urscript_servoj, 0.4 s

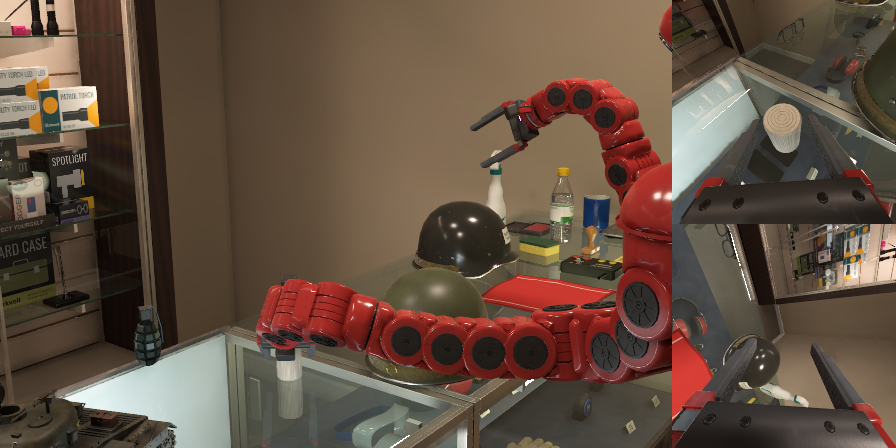R joints 71 33 -26 16 18 -33 105, 731 -424 1324, 86 -7 -51, 47 -28 84, 80. L joints -25 25 31 6 66 -31 107, 788 165 1011, 52 -61 -59, -76 -65 -1, 68. Torso joints 654. Camera -171 1182 1577, 62 -75 -23, -77 -63 -2
servoj([1.2461, 0.5805, -0.4469, 0.2726, 0.3055, -0.5677, 1.8296]) # right
rq_move(0) # right
servoj([-0.4394, 0.4424, 0.5452, 0.1022, 1.1565, -0.5450, 1.8706]) # left
rq_move(38) # left
set_torso([0.654])

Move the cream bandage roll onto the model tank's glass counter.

servoj([-0.4009, 0.4789, 0.4471, 0.1562, 0.7072, -0.5968, 2.0943]) # left
